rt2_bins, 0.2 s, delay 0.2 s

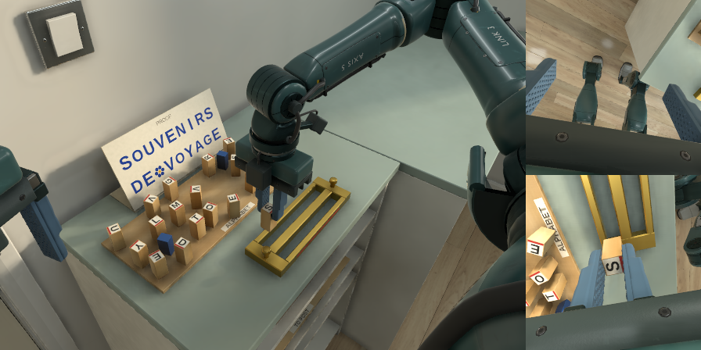R 374 -255 100, -1 1 -100, -96 26 1, 19. L 471 94 283, 0 0 -100, 0 -100 0, 110. Base. Camera 226 162 558, 27 -70 -66, -92 -39 3

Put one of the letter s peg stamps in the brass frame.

0 128 128 114 128 128 128 222 128 128 128 128 128 128 0 128 128 128
